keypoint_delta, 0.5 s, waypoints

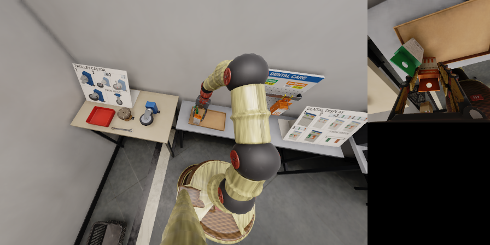R 117 850 455, -12 97 -23, 89 0 -45, 56. Base. Camera 944, 0 90 43, 100 0 0

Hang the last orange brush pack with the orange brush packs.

R506468499503499497495499501 B500500500
